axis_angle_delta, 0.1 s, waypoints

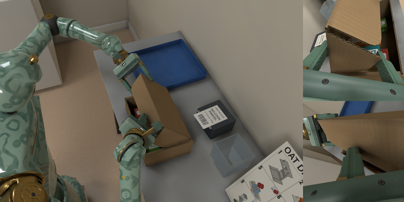R 520 -41 198, 46 78 -42, 58 -62 -52, 0. L 570 127 165, 31 -86 -39, -78 0 -63, 85. Base. Camera 352 -578 1005, 21 58 -79, 94 -34 0

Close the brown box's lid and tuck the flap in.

right position: 0.8 0.1 -1.4; rotation: 0.83 0.07 -0.55 8.2
left position: -0.1 -0.1 0.1; rotation: -0.34 0.93 -0.09 0.4; gripper: 8.3
base: 0.0 0.0 0.0
